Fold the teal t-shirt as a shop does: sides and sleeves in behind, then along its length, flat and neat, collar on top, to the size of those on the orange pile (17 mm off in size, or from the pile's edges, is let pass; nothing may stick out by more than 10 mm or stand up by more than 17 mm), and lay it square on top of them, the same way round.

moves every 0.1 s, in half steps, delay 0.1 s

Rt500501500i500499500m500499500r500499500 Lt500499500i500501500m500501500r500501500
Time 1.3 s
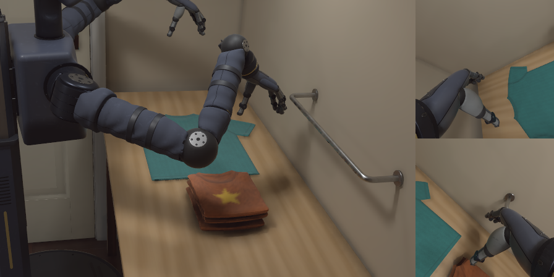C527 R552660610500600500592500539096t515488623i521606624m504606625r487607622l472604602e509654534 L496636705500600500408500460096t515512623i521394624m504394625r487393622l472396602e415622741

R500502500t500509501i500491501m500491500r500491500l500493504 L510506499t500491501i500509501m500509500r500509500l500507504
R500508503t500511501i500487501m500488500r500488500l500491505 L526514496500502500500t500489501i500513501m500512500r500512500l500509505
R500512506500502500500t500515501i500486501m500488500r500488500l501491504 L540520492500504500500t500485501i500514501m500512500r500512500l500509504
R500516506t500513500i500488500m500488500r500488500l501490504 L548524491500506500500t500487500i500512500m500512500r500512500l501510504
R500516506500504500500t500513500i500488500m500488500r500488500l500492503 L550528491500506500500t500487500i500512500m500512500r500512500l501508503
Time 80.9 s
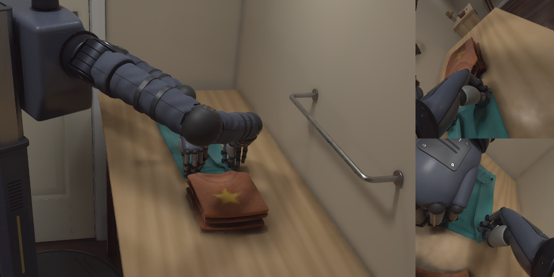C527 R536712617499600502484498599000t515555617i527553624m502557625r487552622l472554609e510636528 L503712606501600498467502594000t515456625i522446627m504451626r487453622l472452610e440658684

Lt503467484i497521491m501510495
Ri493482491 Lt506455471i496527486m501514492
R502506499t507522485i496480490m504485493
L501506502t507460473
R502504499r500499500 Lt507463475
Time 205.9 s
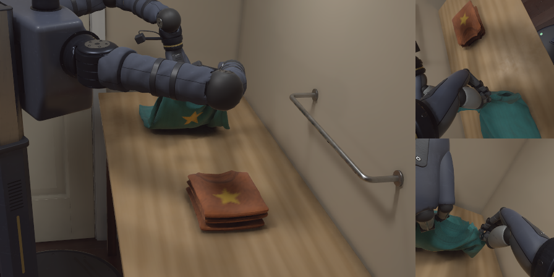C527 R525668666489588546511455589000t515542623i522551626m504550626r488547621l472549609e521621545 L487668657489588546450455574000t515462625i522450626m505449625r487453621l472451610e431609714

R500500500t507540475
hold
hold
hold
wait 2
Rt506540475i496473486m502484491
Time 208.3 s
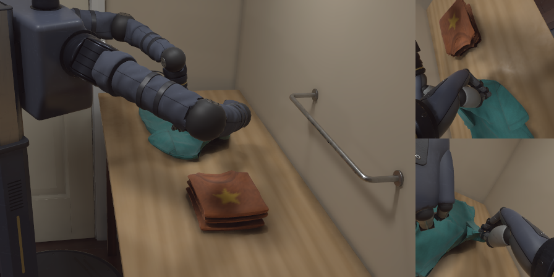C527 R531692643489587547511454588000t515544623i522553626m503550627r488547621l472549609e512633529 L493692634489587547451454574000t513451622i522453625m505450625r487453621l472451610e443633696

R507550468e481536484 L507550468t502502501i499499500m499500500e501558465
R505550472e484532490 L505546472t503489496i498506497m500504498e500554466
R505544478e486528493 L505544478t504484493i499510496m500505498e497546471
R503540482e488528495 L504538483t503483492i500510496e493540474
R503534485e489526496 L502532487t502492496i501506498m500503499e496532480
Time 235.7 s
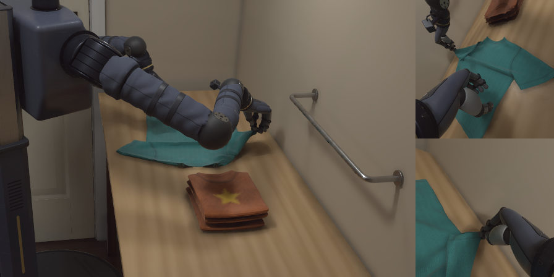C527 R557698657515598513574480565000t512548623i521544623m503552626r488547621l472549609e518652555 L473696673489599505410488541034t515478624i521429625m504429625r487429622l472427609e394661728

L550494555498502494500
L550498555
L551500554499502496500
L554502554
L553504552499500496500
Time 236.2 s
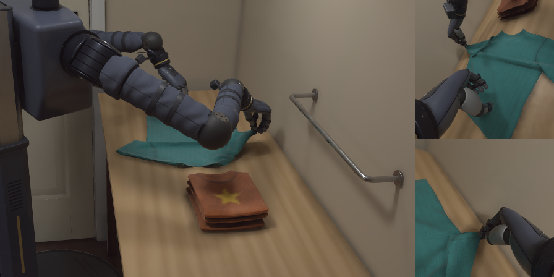C527 R557698657515598513574480565000t512548623i521544623m503552626r488547621l472549609e518652555 L487696688492600504410491542034t515478624i521429625m504429625r487429622l472427609e397657729

L554506551498500494500
L553508552498502494500
L553508549
L552510548499500496500
L551512544499500496500
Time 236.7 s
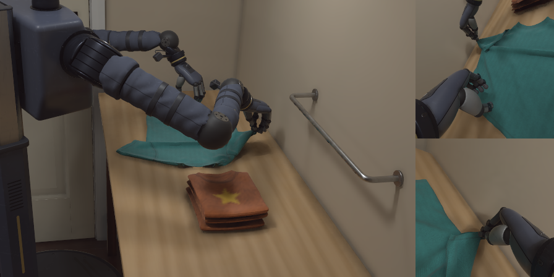C527 R557698657515598513574480565000t512548623i521544623m503552626r488547621l472549609e518652555 L501698701495600502410495544034t515478624i521429625m504429625r487429622l472427609e404656726

L548512543
L546512542500502497500
L544514539499502496500
L543514534
L541512533502500496500
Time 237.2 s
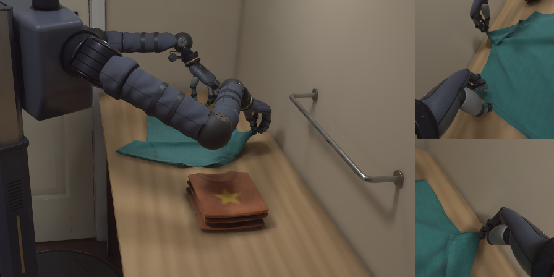C527 R557698657515598513574480565000t512548623i521544623m503552626r488547621l472549609e518652555 L513701711498600500411498545034t515478624i521429625m504429625r487429622l472427609e415654721

L536510530502500496500
L529510525500500497500
L517506514
L507502505
hold
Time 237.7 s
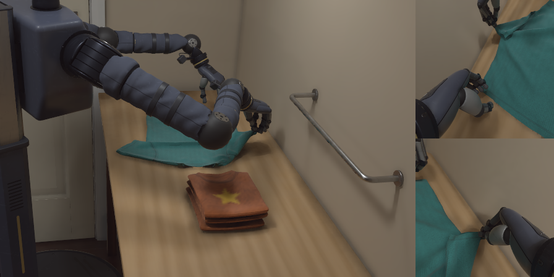C527 R557698657515598513574480565000t512548623i521544623m503552626r488547621l472549609e518652555 L521704718500600500411500545034t515478624i521429625m504429625r487429622l472427609e425651714

hold
L499502498
L497506500
L496510501
L496510501
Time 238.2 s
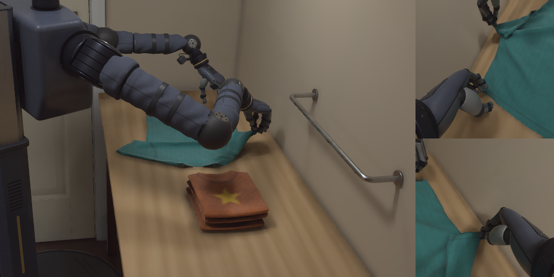C527 R557698657515598513574480565000t512548623i521544623m503552626r488547621l472549609e518652555 L521704719500600500411500545034t515478624i521429625m504429625r487429622l472427609e425651714

L497510500
L497510500
L496512501
L497510503
L497510503
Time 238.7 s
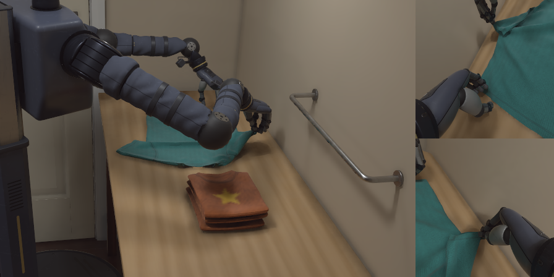C527 R557698657515598513574480565000t512548623i521544623m503552626r488547621l472549609e518652555 L520707719500600500411500545034t515478624i521429625m504429625r487429622l472427609e424653713

L497510500
L497512500
L500510500
L500510500
L500508500
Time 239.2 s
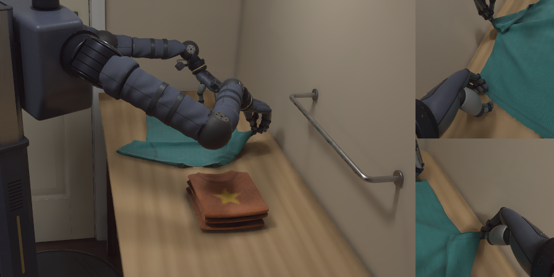C527 R557698657515598513574480565000t512548623i521544623m503552626r488547621l472549609e518652555 L520710719500600500411500545034t515478624i521429625m504429625r487429622l472427609e424654713

L499508498
L499508498
L500510500
L500510500
L500508500
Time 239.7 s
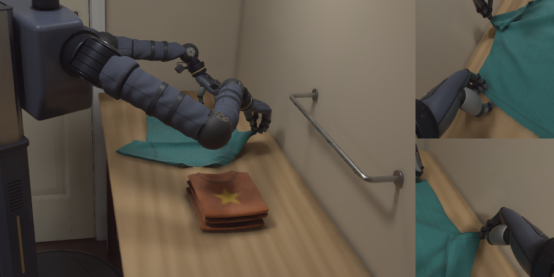C527 R557698657515598513574480565000t512548623i521544623m503552626r488547621l472549609e518652555 L520713719500600500411500545034t515478624i521429625m504429625r487429622l472427609e424655712

L498508501
L498510501i500500501
hold
L498500501
Lm500498501
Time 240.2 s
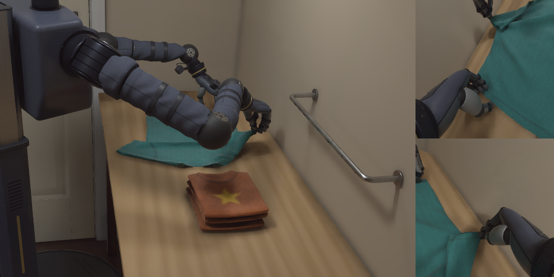C527 R557698657515598513574480565000t512548623i521544623m503552626r488547621l472549609e518652555 L520713719501600500411501545033t515478624i521430625m504430625r487429622l472427609e425655711

Li500499500
L500502500i500499500m500499500
hold
hold
L498504501
L498506501i500498500
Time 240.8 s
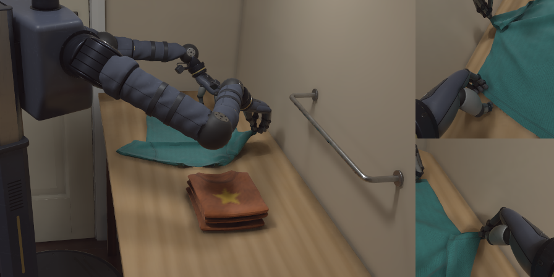C527 R557698657515598513574480565000t512548623i521544623m503552626r488547621l472549609e518652555 L520713719500600500411500545033t515478624i521430625m504429625r487429622l472427609e425655712

hold
L498508501
hold
hold
L498508501i500498501
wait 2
L500508500t500495500i500504500m500504500r500506500l500505500
L502510499i500505500
L503510500t500495500i500505500m500504500r500506500l500505500
L503508500t500495500i500505500m500504500r500506500l500505500
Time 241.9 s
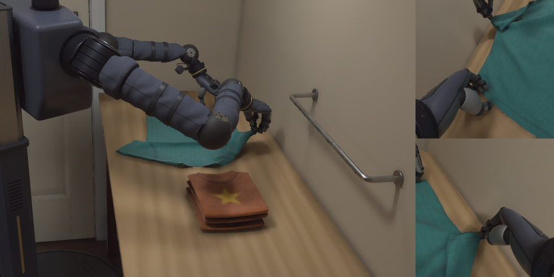C527 R557698657515598513574480565000t512548623i521544623m503552626r488547621l472549609e518652555 L521713718501600500411501545026t515474624i521433625m504433625r487434622l472431609e425655711

L502508499t500495500i500505500m500504501r500506500l500506500
L502510499i500505500m500504501r500506500l500506500
L503510500t500496500i500505500m500504500r500506500l500506500
L503510500t500495500i500505500m500505500r500506500l500506500
L502510499t500495500i500505500m500505500r500506500l500506500
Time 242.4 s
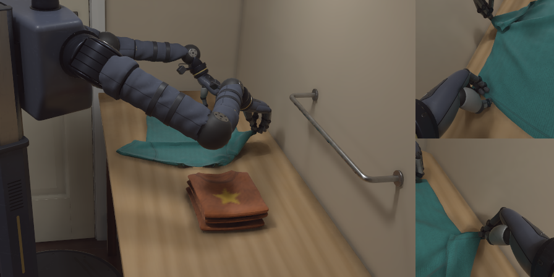C527 R557698657515598513574480565000t512548623i521543623m503552626r488547621l472549609e518652555 L522713718501600500411501545014t515468625i521439625m504439625r487442622l472440610e427654710

L500510500t500495500i500505500m500505500r500506499l500506500
L501510502t500495500i500505500m500505500r500506499l501506500
L503512500t500495500i500505500m500505500r500506500l501506500
Lt500494500i500506500m500505500l501505499
L498512501t500494500i500505500m500505501
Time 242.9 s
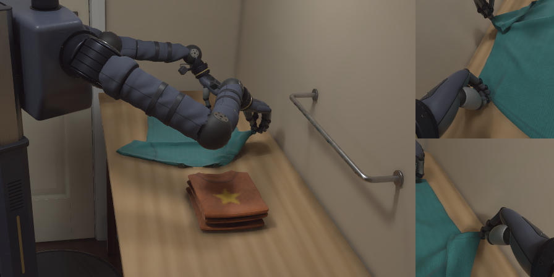C527 R557698657515598513574480565000t512549622i521543623m503552626r488547621l472549609e518652555 L523713717501600500411501545000t515461625i521447626m504447625r487451622l473449610e429653708

Lt500493499i500506498m500505500
Lt500493499m500505500
Lt502483493i499509496m500503498
Lt504467483i498518492m501507495
Lt507456471i497525487m501510493
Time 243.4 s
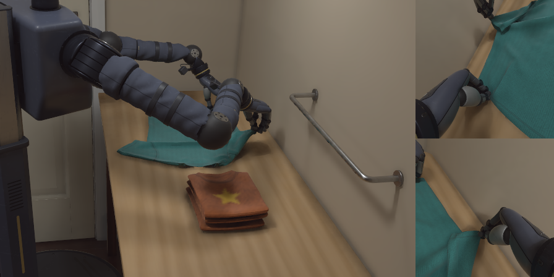C527 R557698657515598513574480565000t512551622i521543623m502553627r488547621l472549609e518652555 L524713717501600500411500545000t514456625i521450625m504453625r487453622l473451609e429653708

hold
Lt508461474i497526486
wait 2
R503500500500502500500 L496506501
L496498501500500500500
R503500497502504499500 L495492504499500498500
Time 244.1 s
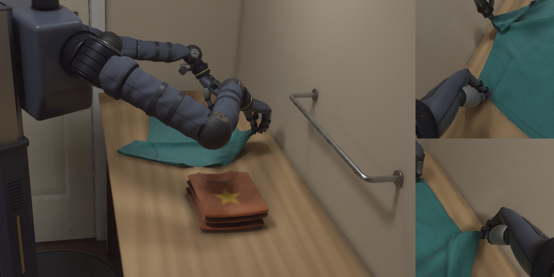C527 R557698657515598513574480564000t512551622i521543623m502553627r488547621l472549609e518652555 L523713717500600500411500545000t514452623i522450625m506451625r487453622l473451609e429653708

R502500496502504499500 L497484505
R502500496500504497500 L498478504497500497500
R503498497500506497500 L498474504
R503500497502506499500 L495476507497500497500
R505500496502506499500t509535476 L495476507
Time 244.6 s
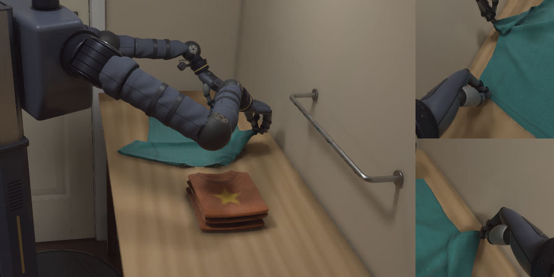C527 R558698656517598513576478561000t512551622i521543623m502553627r488547621l472549609e518653555 L523709718502600499411502545000t514452623i522450625m506451625r487453622l473451609e426653711

R503500495502506499500 L495478507497500497500
R503498495502506499500 L497476508499500496500t502492497i498506497m498502499r500496500l500496500
R505500496500506497500 L495478510499500496500
R505500496500506497500 L493480511497500497500m499502499
R505500496502506499500 L493482511497500497500t503488495i499510496
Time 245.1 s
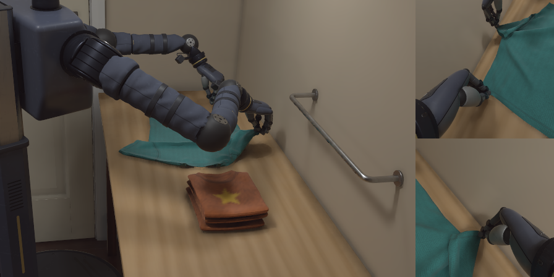C527 R560698655519597513579476556000t512551622i521543623m502553627r488547621l472549609e517654555 L522703720505600498411506545000t514453623i521448626m504451625r487450622l473448609e423652715

R505500496502506499500 L493484511t503490495i500509497m500502499
R503500495502506499500 L493486511499500498500t502493496i500507497m500501499
R502500496502506499500 L493486511497500497500t501498498i500505499m499500500
L495488510t500502500i500502500m499498501
R502500499499502498500 L495492507499500498500t500501500
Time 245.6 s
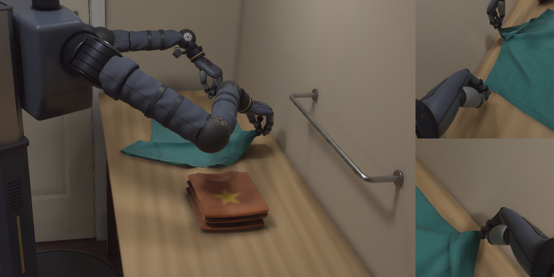C527 R561698654521597514582475551000t512551622i521543623m502553627r488547621l472549609e517654554 L520698723508600496411509545000t514453622i522448626m503451625r487449622l473447609e421652717

Lt500501500
R502500499500502500500 Lt500500499
R500500500
hold
hold
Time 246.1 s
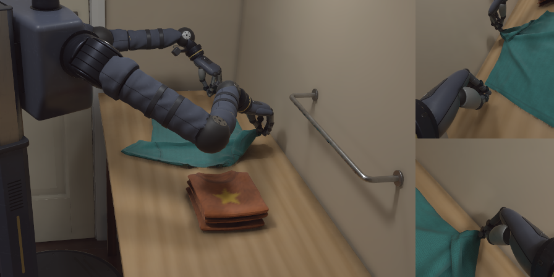C527 R561698654522597513583475550000t512552621i521543623m502553627r488547621l472549609e517655555 L520697724509600495411510545000t513456622i523449626m502449626r487449622l473447609e420652718

Lm501500500
Lm501501500
L499500498t501499500
L497500490t501504501i500496501m500496500r500495500l499495501
L496502480501500502500t501515501i500486501m499489501r500488500l499490501
L494506471t501522501i500480501m499482500r500484500l499482501
L493508467503500503500i500481501m500486500r501489499l500487500
L493510467i499490499m501489499r500490500l501492500
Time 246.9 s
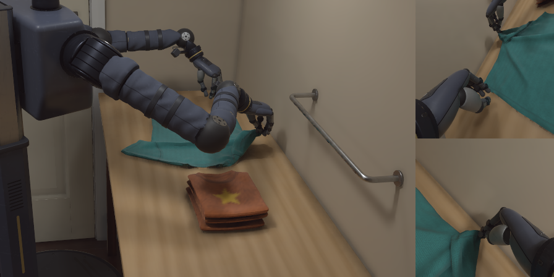C527 R561698654522597513583475550000t512552621i521543623m502553627r488547621l472549609e517655555 L519698720508600496411509545014t514468623i522438627m503439626r487439622l472437610e418654718

L494512468503500503500l501495499
L494518468
L492520470501500504500t500500501e494506500
L493520474501500504500
L496522477503500503500t501499501i499501500m501501500
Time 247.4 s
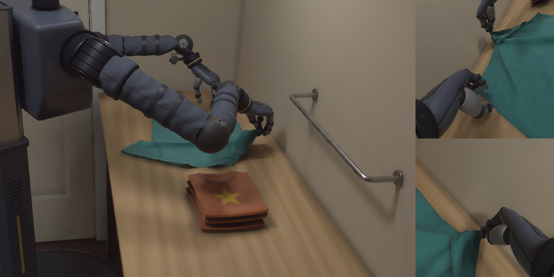C527 R561698654522597513583475550000t512552621i521543623m502553627r488547621l472549609e517655555 L517702712505600498411505545035t514479624i522428626m503428626r487429622l473427609e416657718

L496526480t501499500
L497524484501500502500
L497522490503500503500
L498518491
L499510496
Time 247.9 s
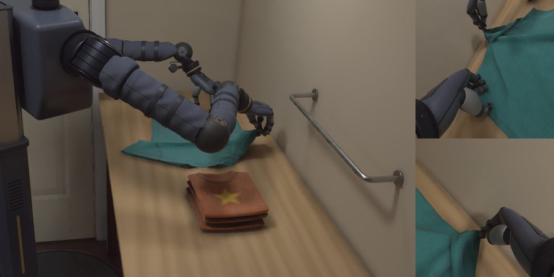C527 R561698654522597513583475550000t512552621i521543623m502553627r488547621l472549609e517655555 L516708707502600500411502545033t515477624i521429626m504429626r487429622l473427609e416659717

hold
L500500500
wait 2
L499504498498502501500
L499508498
L500510500
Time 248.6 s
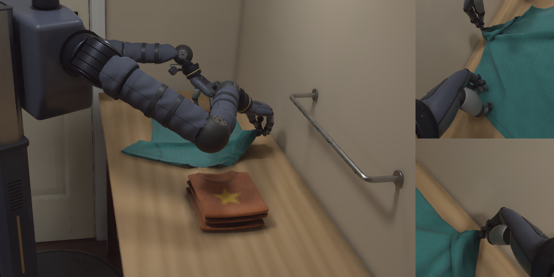C527 R561698654522597513583475550000t512552621i521543623m502553627r488547621l472549609e517655555 L516710706501600499411502545033t515477624i521429626m504429625r487429622l473427609e416660716

L500510500
L500508500
L500508500
L500508500
L500510500
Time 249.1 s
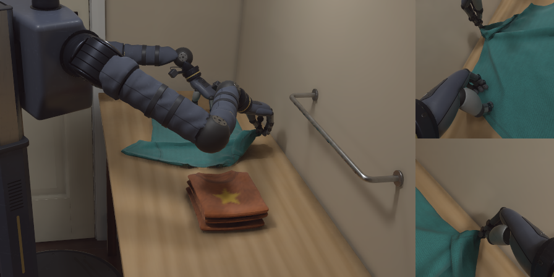C527 R561698654522597513583475550000t512552621i521543623m502553627r488547621l472549609e517655555 L516713706501600499411502545033t515477624i521429626m504429625r487429622l473427609e416661715

L500510500
L500500500t500499500i501500499
L498500501m499499500
hold
hold
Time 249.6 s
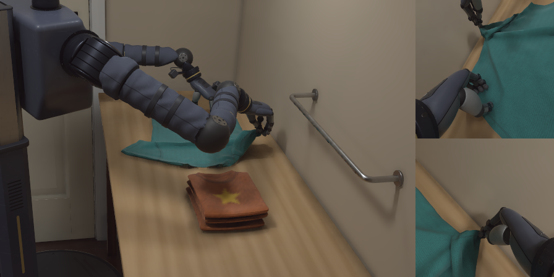C527 R561698654522597513583475550000t512552621i521543623m502553627r488547621l472549609e517655555 L516713706501600499411502545033t515477624i521430625m504429625r487429622l473427609e416661715

hold
hold
hold
L495502504500498500500
L491504508
L489504509500498500500
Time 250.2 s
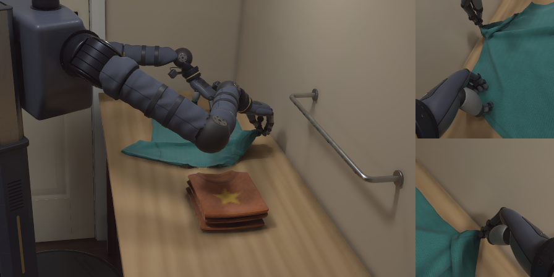C527 R561698654522597513583475550000t512552621i521543623m502553627r488547621l472549609e517655555 L515713707501600499411502545032t515476624i522429625m504429625r487429622l473427609e416661715

L489504509m501501500
L489506509498496501500
L489506509t499502501
L489506509500498500500t499503501
L489506509500498500500t499504501
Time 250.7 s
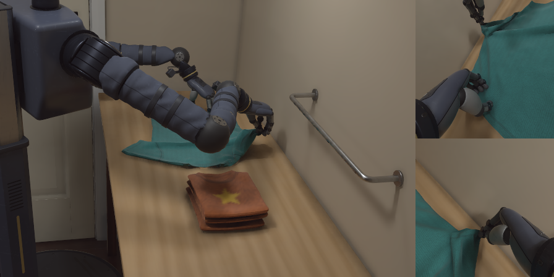C527 R561698654522597513583474550000t512552621i521543623m502553627r488547621l472549609e517655555 L513713709501600499410502543031t515475624i522429625m504429625r487429622l473427609e413662717

L488508510500496500500
L488508510t500505501
L488508510
L488508510498498501500t500506501m499500500
L488510510
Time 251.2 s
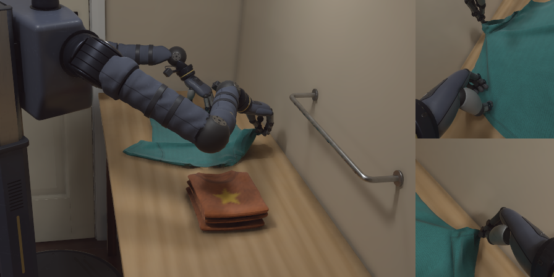C527 R561698654522597513583474550000t512552621i521543623m502553627r488547621l472549609e517655555 L511713711502600499409502541031t515475624i522429625m504429625r487429622l473427609e410662718

L488510510500496500500
L486510512t499507501
L486510512
L486510512498498501500
L486510512t499507500
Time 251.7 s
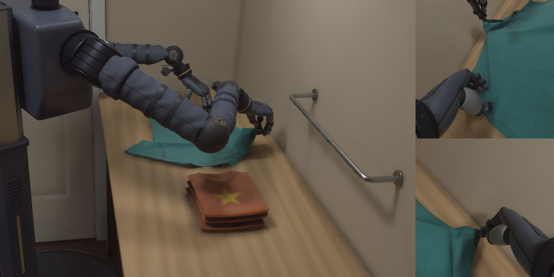C527 R561698654522597513583474550000t512552621i521543623m502553628r488547621l472549609e517655555 L508713713502600499408502539031t515476625i522429625m504429625r487429622l473427609e408663720

Rt509534477 L486510512501496502500t499508500
L488510510m501500500
L488508510500498500500
L486508512498498501500i499499501
L486508512498496501500t500499500i499501500m500501499r500505500l500506500
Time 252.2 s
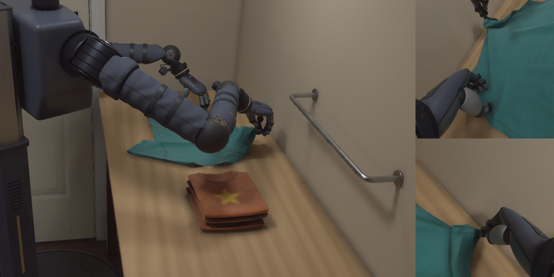C527 R561698654522597513583475550000t512552621i521543623m502553628r488547621l472549609e517655555 L506713715502600499407502536033t515477624i522429625m505429625r487429622l473427609e405663721

L488510510t500493499i499503499m500503499
Lt500491499i500505499
L495508504t500495499r500502500
Lt499499500i500502500r500502500l500501500
Lt499502501m499502500r500502500l500502500
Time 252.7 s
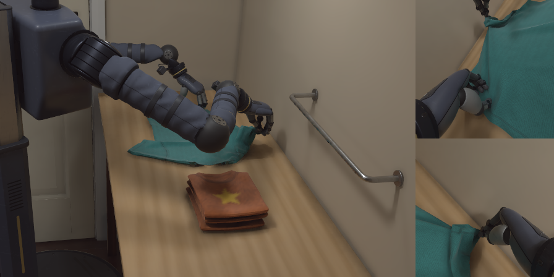C527 R561698654522597513583475550000t512552621i521543623m502553628r488547621l472549609e517655555 L504713717502600499406502535022t516468623i521431625m505431625r487434622l473432609e403664722

Lt499504501i500501500
Lr500501500
Lr500501500l500501500
R500500503 Lt499504501
R499500508500498500500 Lt499505501
R497502515 Li500500501
R497504521500498500500
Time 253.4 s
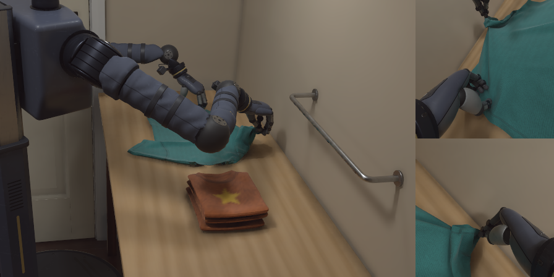C527 R561698655522597513582475551000t512552621i521543623m502554628r488547621l472549609e517655555 L504713717502600499406502535023t516470623i521432625m504432625r487436622l472435609e403664722

R497504524500496500500 Lr500501500
R497506524500496500500 Lm500501501l500501500
R495508525500496500500
R494510526500496500500
R495510525500496500500 Lt500502501r500501500l500501500
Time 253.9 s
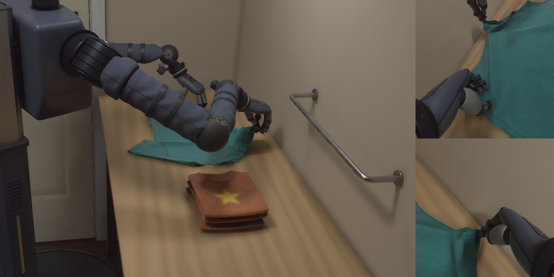C527 R559700661521597514581475553000t512552621i521543623m502554628r488547621l472549609e517657560 L504713717502600499406502535024t515471623i521432626m504433625r487437622l472436609e403664722

R494514526500494500500
R494516526500494500500 Li500501500
R494518524500496500500 Lm500501500
R495516522502496499500 Lr500501500
R494518521502496499500 Lt500502501l500501500
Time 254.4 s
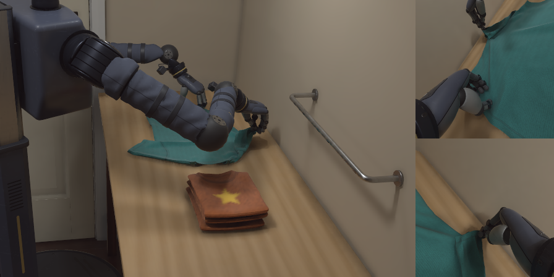C527 R558703667521597515578475557000t512553621i521543623m502554628r488547621l472549609e517659566 L504713717502600499406502535023t516471624i521433626m504434625r487438622l472436609e403664722

R494520521500496500500 Lm500501500
R496520517500496500500 Lt500501501
R497516515500496500500 Li500501500m500502500r500501500l500501500
R498516513
R498512510500498500500 Lt499501500i500502500r500501500l500501500
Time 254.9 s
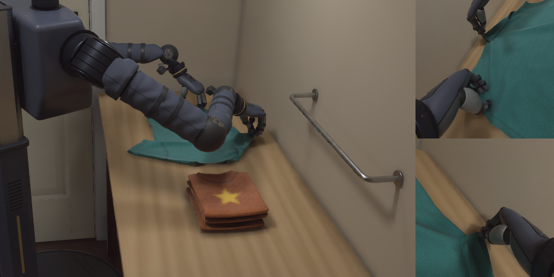C527 R557708672520597516576474559000t512553621i521542623m502554628r488547621l472549609e516662569 L504713717502600499406502535021t516470624i521433626m504435625r487440622l472438609e403664722

Lm500501500r500501500l500501500
Lm500501500
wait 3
Rt508529481i497484491m503484491r499501500l500502500
Rt506511493i500499498m502495494r499508501l499505500
Rt504485502i501516503m501508497r500514501l499516500
Rt504473504i501521503m502512499r500516500l500519500
